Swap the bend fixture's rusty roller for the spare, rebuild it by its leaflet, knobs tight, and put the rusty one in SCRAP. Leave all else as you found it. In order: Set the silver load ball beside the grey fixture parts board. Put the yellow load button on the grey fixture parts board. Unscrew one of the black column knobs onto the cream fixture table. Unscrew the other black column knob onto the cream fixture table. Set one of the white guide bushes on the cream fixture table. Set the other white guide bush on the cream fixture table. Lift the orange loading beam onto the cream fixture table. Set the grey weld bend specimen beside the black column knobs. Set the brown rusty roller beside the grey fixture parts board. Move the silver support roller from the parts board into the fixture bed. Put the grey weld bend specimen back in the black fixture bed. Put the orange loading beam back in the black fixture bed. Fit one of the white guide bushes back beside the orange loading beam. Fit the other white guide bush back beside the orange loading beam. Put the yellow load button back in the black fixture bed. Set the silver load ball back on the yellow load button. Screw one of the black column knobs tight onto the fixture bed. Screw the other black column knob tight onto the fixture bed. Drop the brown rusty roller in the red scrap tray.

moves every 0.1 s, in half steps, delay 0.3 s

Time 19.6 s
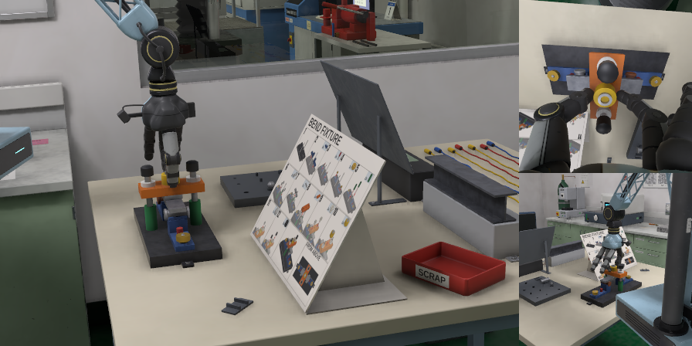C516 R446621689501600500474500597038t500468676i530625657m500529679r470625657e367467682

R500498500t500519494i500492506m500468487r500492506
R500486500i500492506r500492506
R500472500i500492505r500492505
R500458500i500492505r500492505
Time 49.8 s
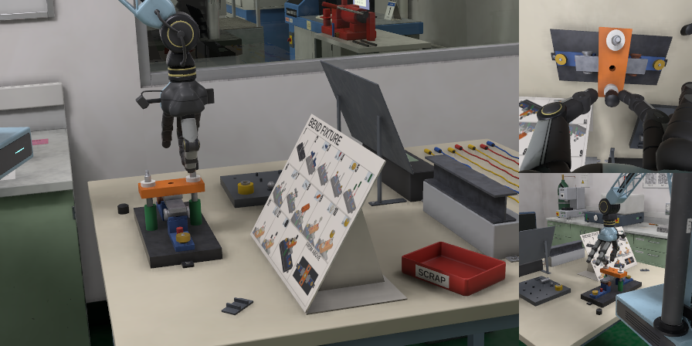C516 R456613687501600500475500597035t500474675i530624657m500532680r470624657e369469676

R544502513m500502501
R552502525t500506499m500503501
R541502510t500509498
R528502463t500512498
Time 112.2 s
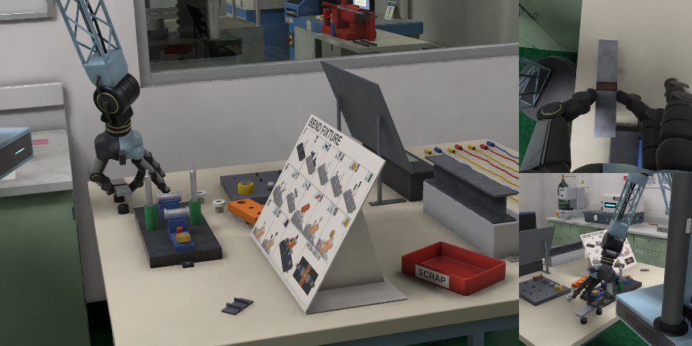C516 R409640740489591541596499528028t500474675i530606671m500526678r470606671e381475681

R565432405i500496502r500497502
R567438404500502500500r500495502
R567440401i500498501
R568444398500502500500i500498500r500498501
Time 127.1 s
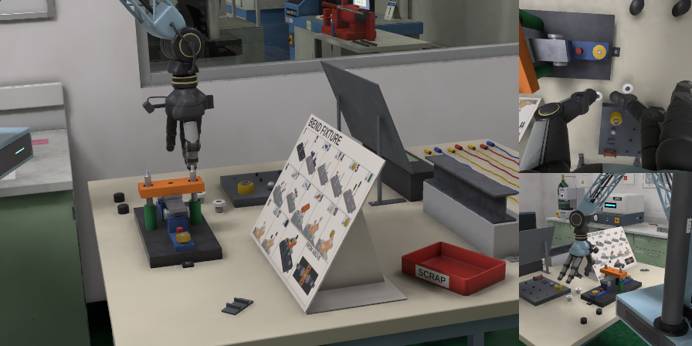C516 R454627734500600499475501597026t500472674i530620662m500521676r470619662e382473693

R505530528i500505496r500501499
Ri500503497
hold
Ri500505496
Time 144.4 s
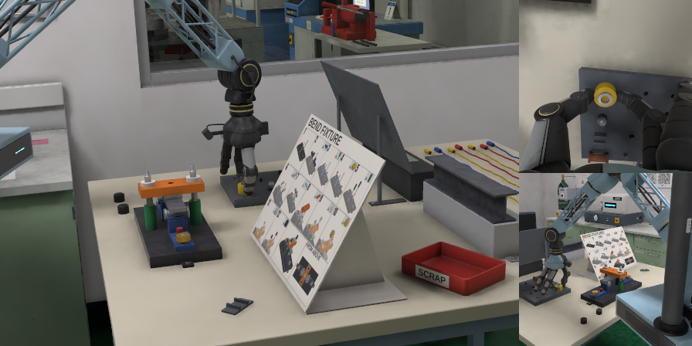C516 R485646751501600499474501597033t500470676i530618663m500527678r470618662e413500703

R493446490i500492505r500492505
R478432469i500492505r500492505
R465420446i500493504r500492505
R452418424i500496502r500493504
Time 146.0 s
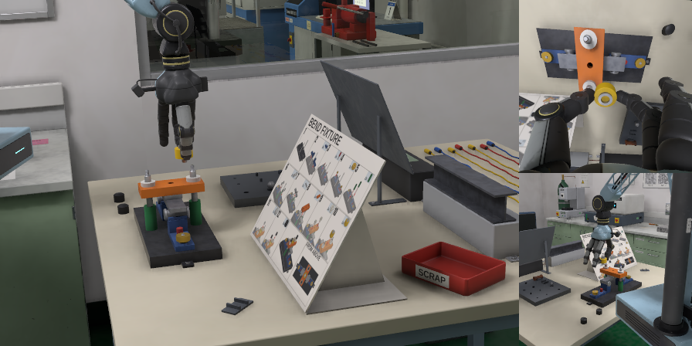C516 R452609698502600500474501597033t500470675i530598675m500527678r470597676e364466681

R499508498
hold
hold
hold
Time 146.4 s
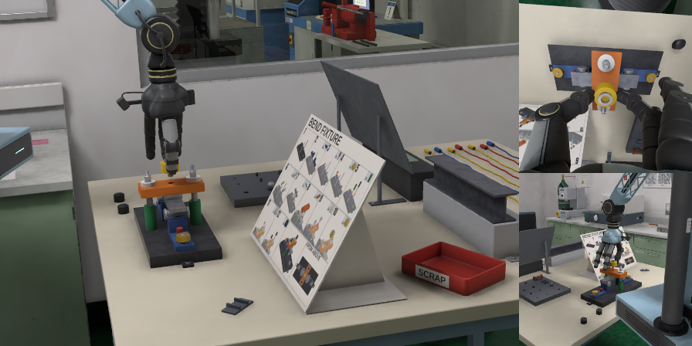C516 R446614689501600500475501597033t500470675i530598675m500527678r470597676e362466679

R500502500
R499508498
R499510498
R500510500
R500510500
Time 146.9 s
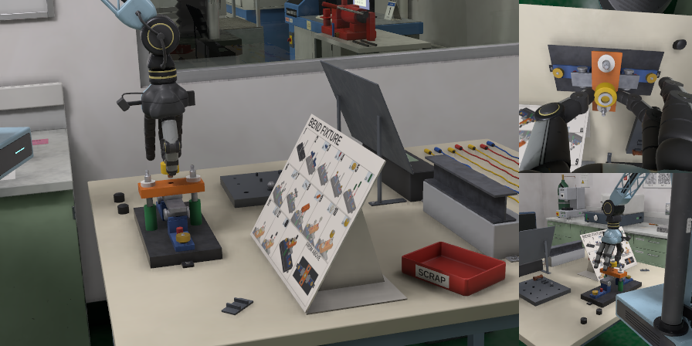C516 R446614689501600499475501597033t500470675i530598675m500527678r470597676e363466679

R500510500
R499510498
R500508500
R500508500
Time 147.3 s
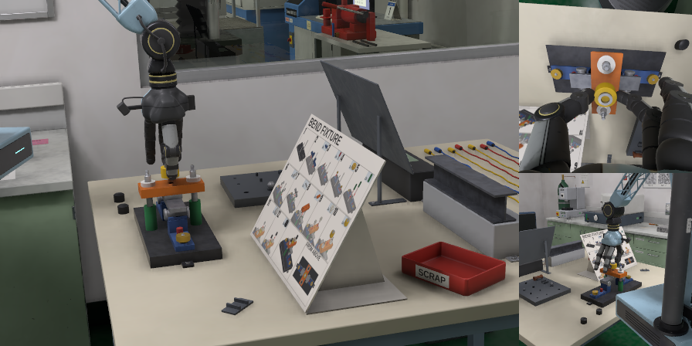C516 R446617689501600499475501597033t500470675i530598675m500527678r470597676e364467678

R500510500t500516495i500499500m500476491r500499500
R498508501t500506499m500491498
R500504500t500499500i500501500m500500501r500501500
Ri500501500m500501500r500501500
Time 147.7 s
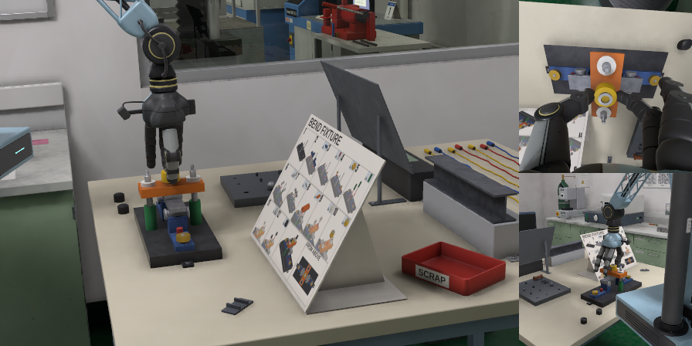C516 R446619689501600499475501597033t500470675i530598675m500527678r470597676e366467677

R500502500t500499500
Rm500500499
Rt500498500m500502500
Rt500493500i500507496m500507500r500508496
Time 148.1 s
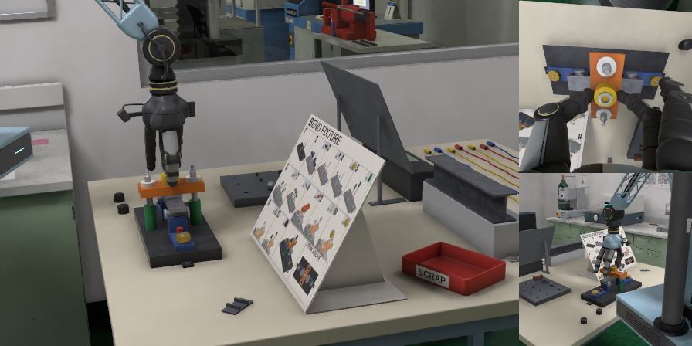C516 R446620689501600499475501597037t500469676i530599675m500529679r470598676e367468677

Rt500492500i500514491m500508500r500515491
Rt500495500i500519487m500505500r500519487
R500498500t500499500i500518487m500501500r500516488
R500486500i500513490r500513490
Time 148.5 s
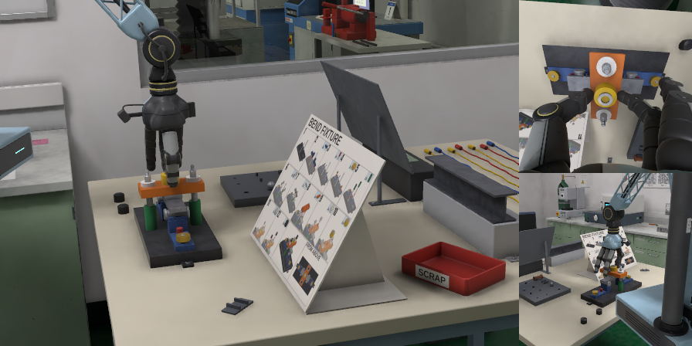C516 R446620689501600499475501597041t500466676i530599675m500531678r470599675e367468677

R500468500t500502500i500509493r500510492
R502452503502500499500t500505500m500495500
R508444511t500505500
R527458532t500505500m500495500
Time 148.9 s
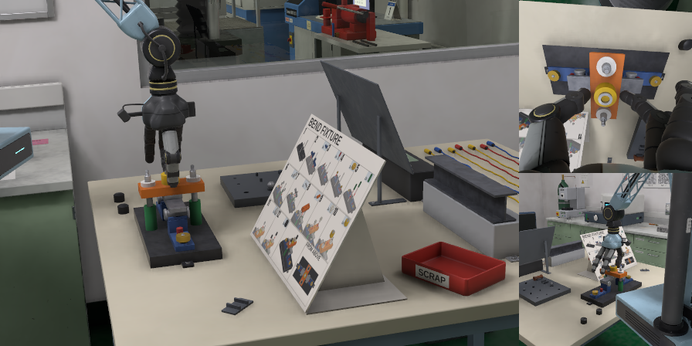C516 R446620689501600499475501597051t500462676i530620661m500536678r470619662e366468677

R549478559t500505500m500495500
R567502578t500501500m500498500
R575516586t500507498i500497502m500489497r500497503
R579528591t500502500i500500499m500498500r500501500
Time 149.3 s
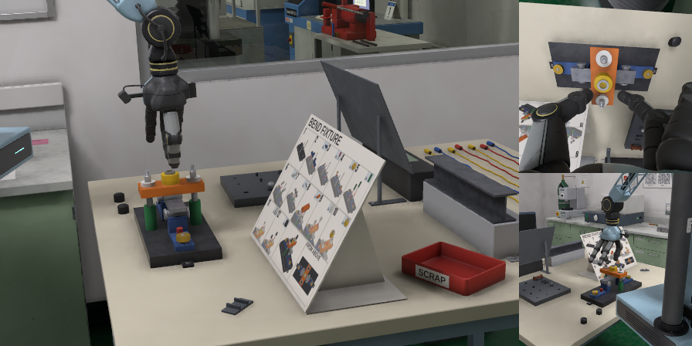C516 R448609692502600500475500597042t500466676i530625657m500531678r470624657e361465680

R579534591t500506499i500499501m500492498r500498501
R576538591t500499501i500502498m500503502r500501499
R575540589t500500501m500502501r500502498
R575544589r500503497
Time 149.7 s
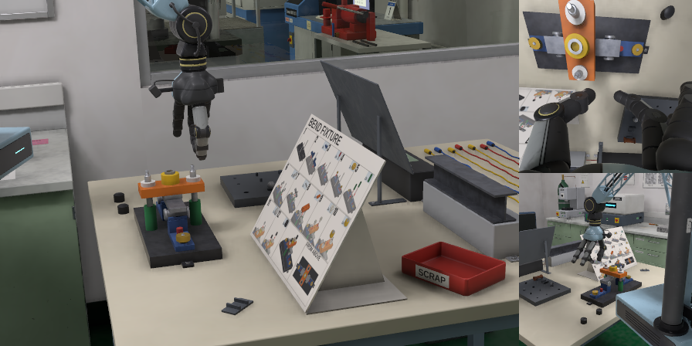C516 R464612710501600500475500597029t500471675i530622659m500524677r470624658e376472682

R574546588r500504496
R574548585
R573550583
R568550579
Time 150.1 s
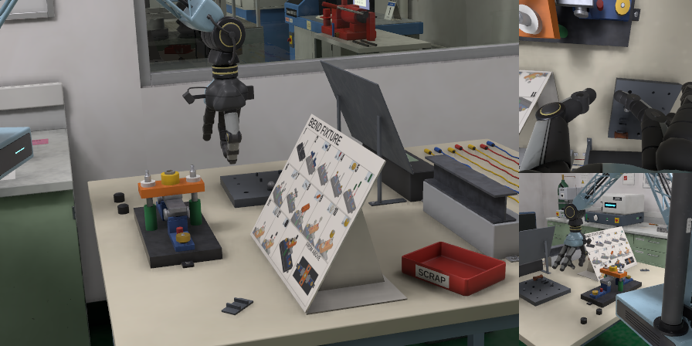C516 R479620729500600500475500597031t500471676i530624657m500526678r470622659e395483689

R559546571
R544538549
R529528531e528536515
R514514512
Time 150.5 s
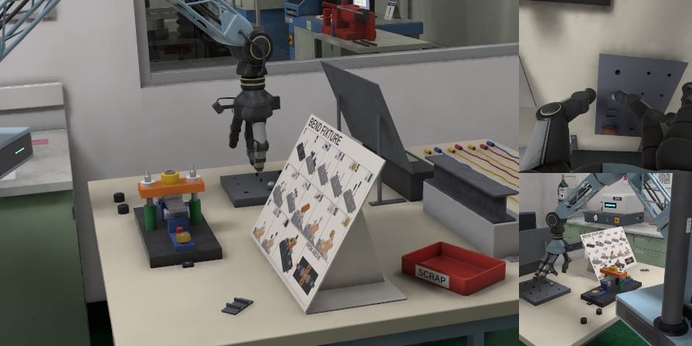C516 R494630746500600500475500597031t500471676i530624657m500526678r470621660e411497699

R505504504
hold
hold
R499512498
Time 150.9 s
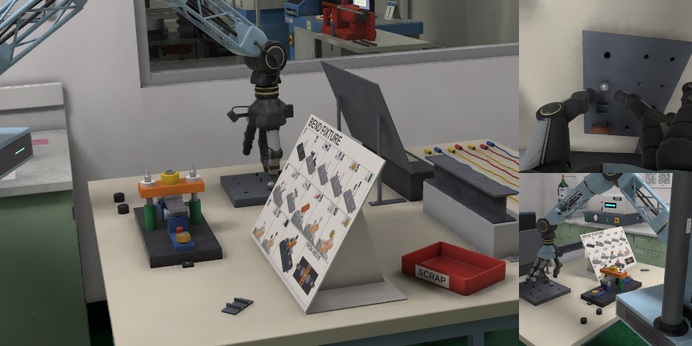C516 R501637754501600500475500597031t500472676i530624657m500526678r470622660e418506703

R499524498
R500532500498500501500
R500534500t500503500m500498500r500503497
R500530500t500506500m500495500
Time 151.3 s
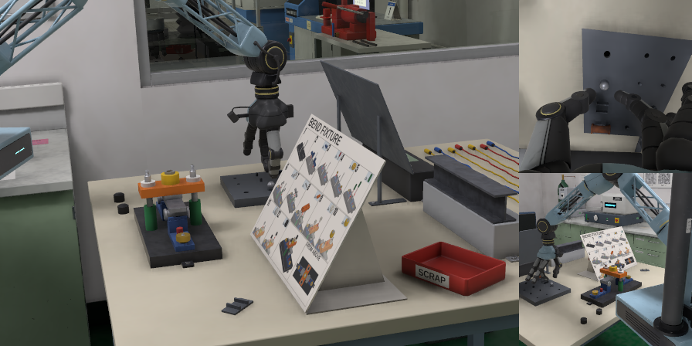C516 R501637754501600500475500597031t500472676i530624657m500526678r470622660e418506703

R499522498
R499510498t500506500m500495500
Rt500506500m500495500
R500500500t500503500m500495500
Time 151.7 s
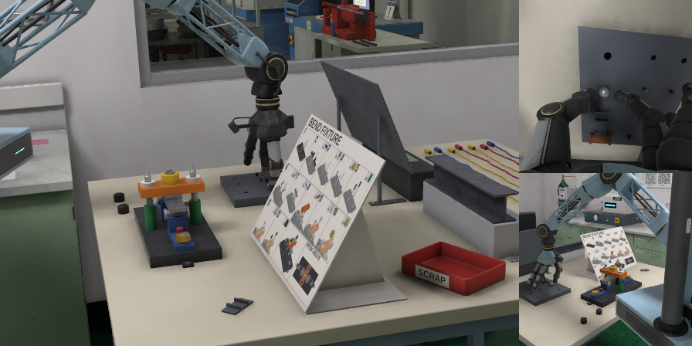C516 R501644754501600500475501597027t500474676i530624657m500524678r470621660e420509704

Rt500500499m500495500
Rt500502499m500499500
Rt500506498i500499502m500495498r500503497
Rt500510497i500496504m500490496r500499500
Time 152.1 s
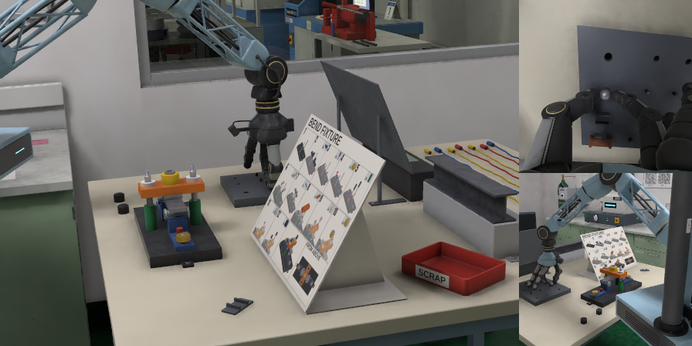C516 R501645754501600500475501597017t500479676i530624657m500519678r470621661e421510705

Rt500512496i500493506m500486494r500495504
R500498500i500493506r500494505
R500486500i500492506r500495504
R496470498i500492506r500496503
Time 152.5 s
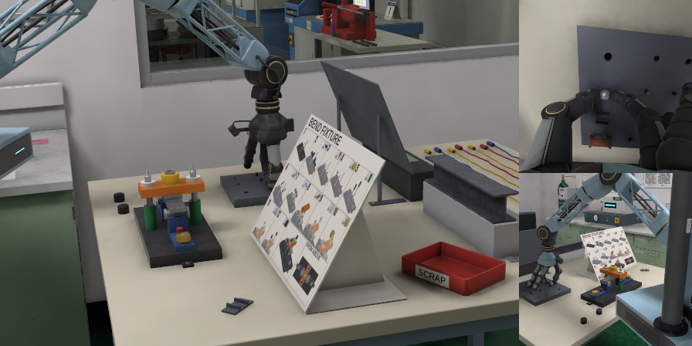C516 R501646754501600500475501597015t500479676i530624658m500517678r470619662e421510705

R483450480i500492506
R467440460i500492505r500497502
R450434442i500492505
R440436432i500492505
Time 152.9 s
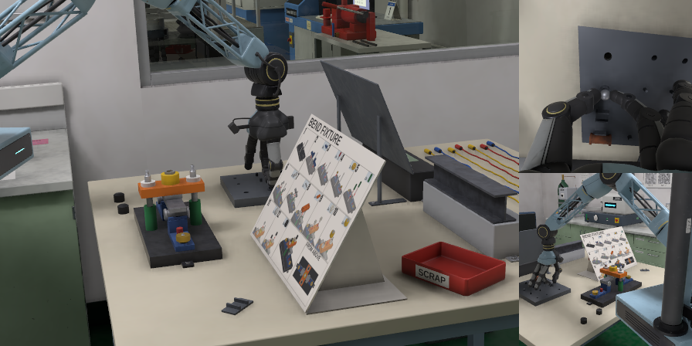C516 R501643754501600500475501597014t500480676i530614665m500517678r470611668e419508704

R435440426i500492505r500499500
R435442421
R435446421r500497501
R433448422r500494503
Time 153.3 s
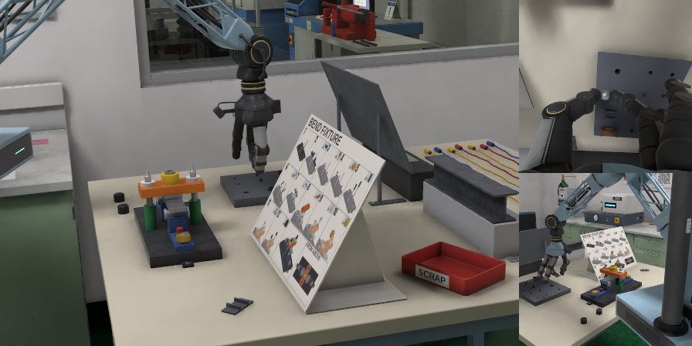C516 R492630744501600500475501597014t500480676i530605671m500517678r470608670e409495697

R431452419r500493504
R431452419r500493504
R431456419501500502500
R430460417
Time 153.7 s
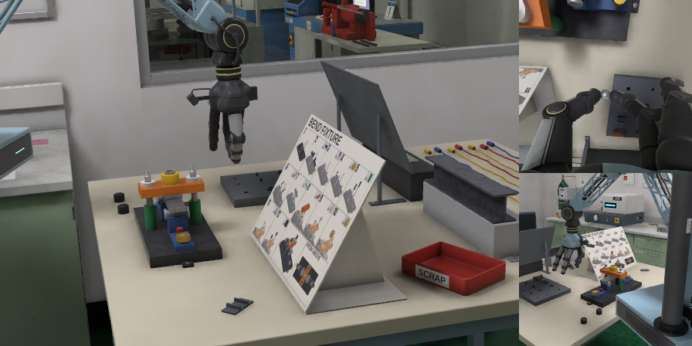C516 R478619727502600500474501597014t500480676i530599675m500517678r470605671e393481688

R429464416
R429468416
R431480416
R437494424
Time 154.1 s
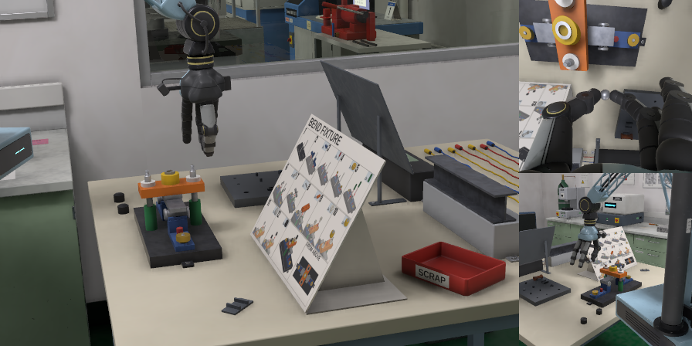C516 R464610710502600500474500597014t500480676i530599675m500517678r470598675e375471682

R455514446
R475524471
R491520487
hold
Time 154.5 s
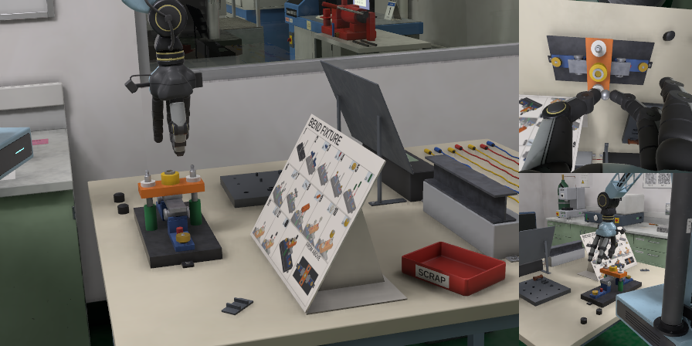C516 R449606693502600500474500597014t500480676i530599675m500517678r470598675e359464681

hold
hold
R501512502
R500524500t500508497m500489496r500499500
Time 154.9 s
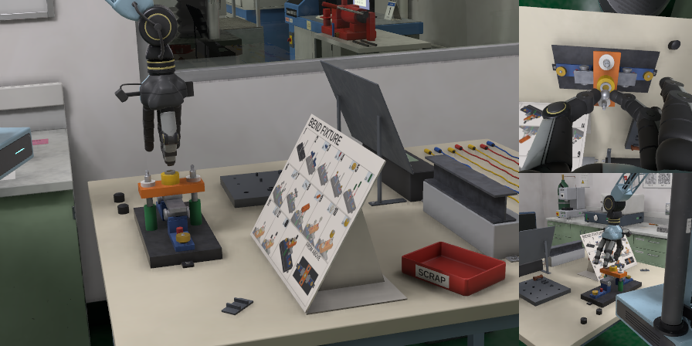C516 R446609689501600500474500597014t500480676i530599675m500517678r470598675e359464680

R500528500t500503499m500496499
R498524501t500499500m500501500r500501500
R498514501r500501500
Rt500499500
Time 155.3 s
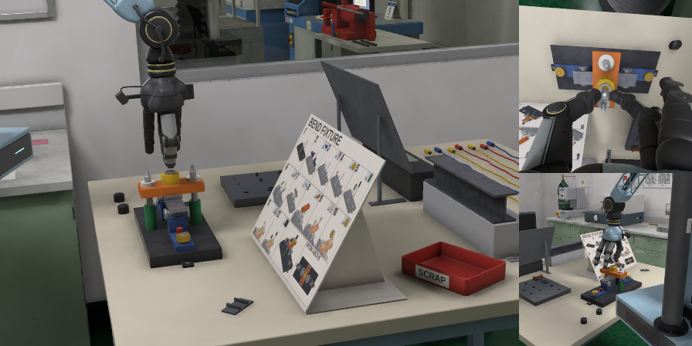C516 R446611689501600500474500597014t500480676i530599675m500517678r470598675e360465679

Rt500499500m500501500
Rt500497500m500503500
Rt500493500i500508495m500507500r500508495
Rt500492500i500514491m500507500r500515491
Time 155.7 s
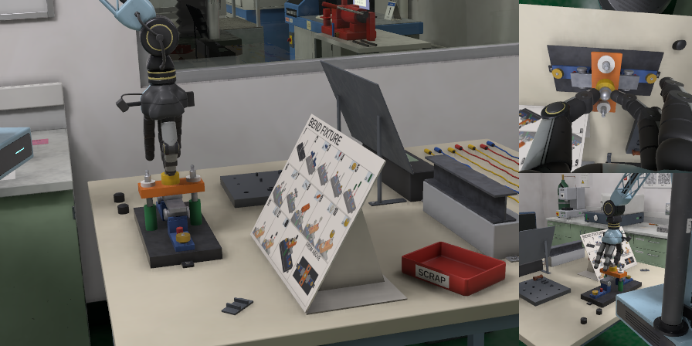C516 R446615689501600500474500597017t500478676i530599675m500519678r470598675e362466678

Rt500495500i500515490r500520487
Ri500515489r500515489
R500490500i500513490r500511491
R500476500r500507494
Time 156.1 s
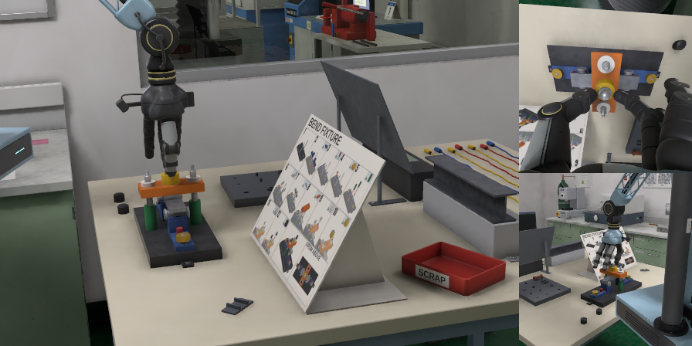C516 R446615689501600500474500597030t500472676i530608669m500525678r470608670e362466678

R498464504t500497500i500506495m500503500r500506495
R492464510
R481476528
R467492555
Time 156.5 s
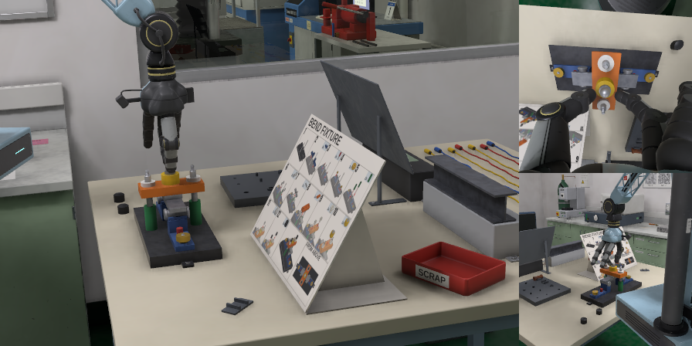C516 R446611689501600500474500597032t500471676i530622659m500527678r470622659e361465679

R453510579
R443524593
R438534600
R438538600
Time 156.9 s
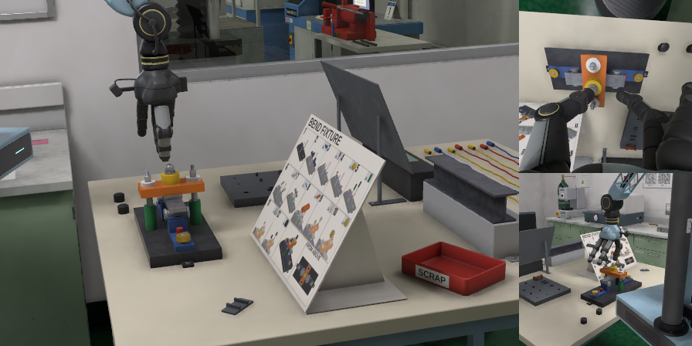C516 R441608698501600500474501597038t500468676i530624657m500529678r470624657e355462683

R440542599
R440544599
R441546597
R443548593500500500500
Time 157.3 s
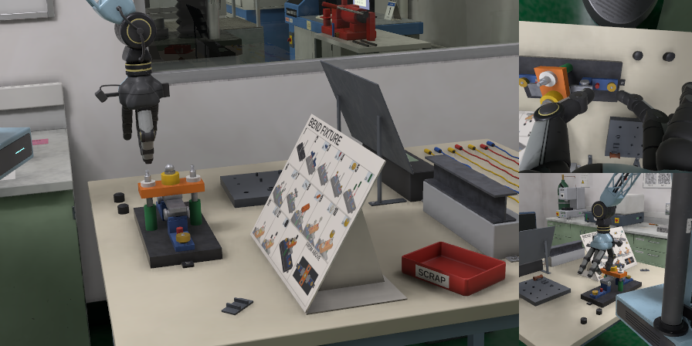C516 R428615718501600499475501597038t500468676i530624657m500529678r470624657e354461691

R444550591e553518516
R443554593e571526504
R447556588e583536503
R450558582e585542513
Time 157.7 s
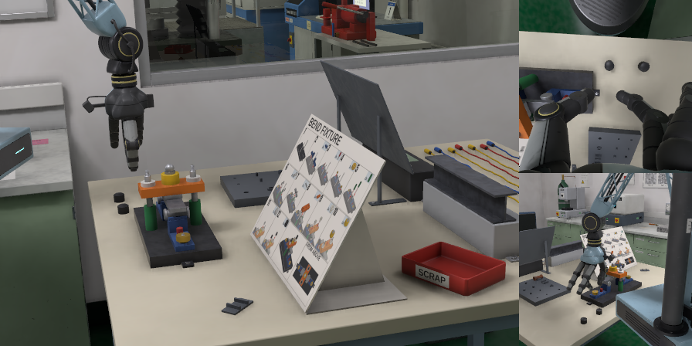C516 R416625738501600499475502597038t500468676i530624657m500529678r470624657e359462698

R460554565e572538525
R476544539e546526534
R488528518e524514527
R495512506e509506513
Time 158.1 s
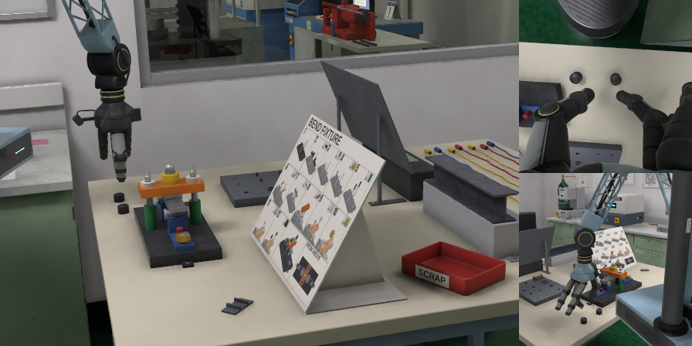C516 R405637756501600499475502597038t500468676i530624657m500529678r470624657e375469701

Re502500503
hold
hold
hold
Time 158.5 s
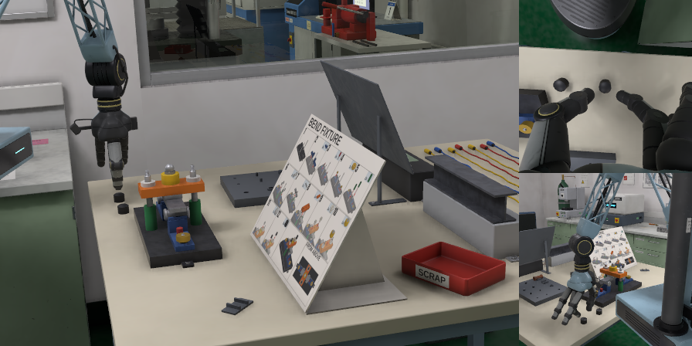C516 R402642760501600499475501597038t500468676i530624657m500530678r470624657e382473706

R503514500
R503528500
R503540500
R500540500t500503500m500498500
R500534500t500506500m500495500
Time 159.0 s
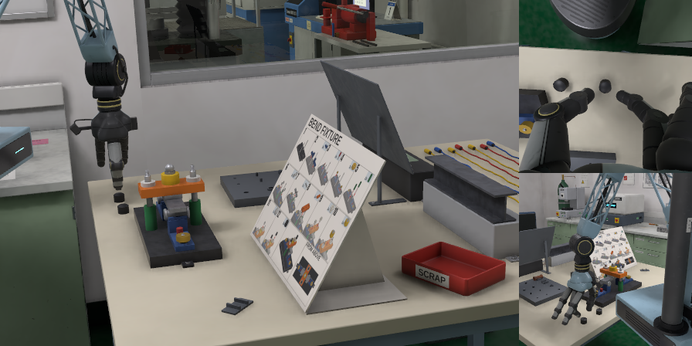C516 R403643760501600500475501597038t500468676i530624657m500530678r470624657e382473707

R500524500m500495500
R500512500t500506500m500495500
R500504500t500506500m500495500
Rt500506500m500495500
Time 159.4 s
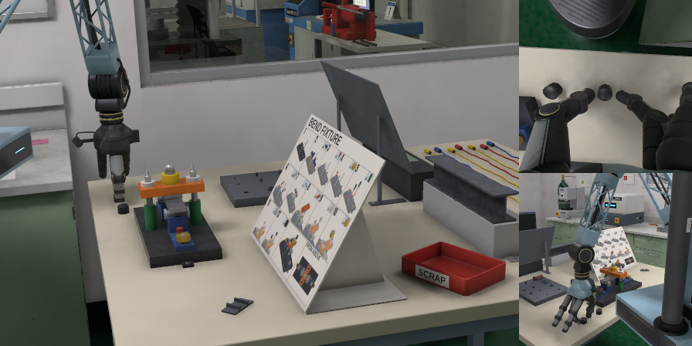C516 R403651760501600500475501597034t500470676i530624657m500528678r470624657e389478713

Rt500501500m500499500
Rt500505498i500498502m500492497r500498501
Rt500510496i500493506m500485494r500493506
Rt500514495m500479492r500493506
